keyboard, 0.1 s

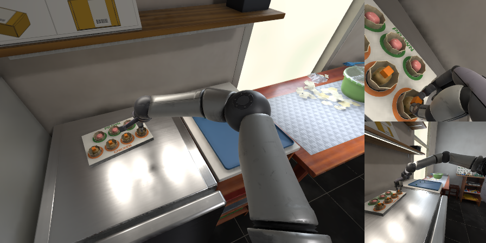R -169 515 480, 0 100 0, -49 0 87, 3, tips 13 28 104, 13 49 105, 6 37 59, -8 34 52. Base. Camera 562, 0 71 71, 100 0 0

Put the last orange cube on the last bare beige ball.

> f1 thumb 0 -2 0 index 0 2 0
